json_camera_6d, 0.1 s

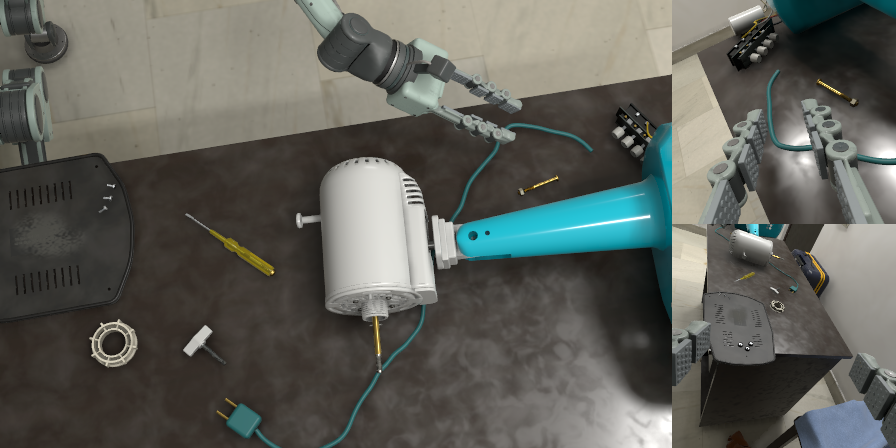R -809 -99 1137, 92 34 18, -21 84 -49, 116. L 223 -142 1380, 86 35 36, -24 92 -30, 34. Camera 1976, -4 -32 -95
{"right": {"position": [-0.809, -0.099, 1.137], "rotation": [0.317, -0.419, -0.851, -0.211, 0.843, -0.494], "gripper": 0.116}, "left": {"position": [0.223, -0.142, 1.380], "rotation": [0.440, -0.172, -0.881, -0.244, 0.922, -0.302], "gripper": 0.034}}

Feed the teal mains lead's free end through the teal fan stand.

{"right": {"position": [-0.809, -0.099, 1.137], "rotation": [0.317, -0.419, -0.851, -0.211, 0.843, -0.494], "gripper": 0.116}, "left": {"position": [0.229, -0.148, 1.397], "rotation": [0.436, -0.234, -0.869, -0.124, 0.941, -0.315], "gripper": 0.034}}
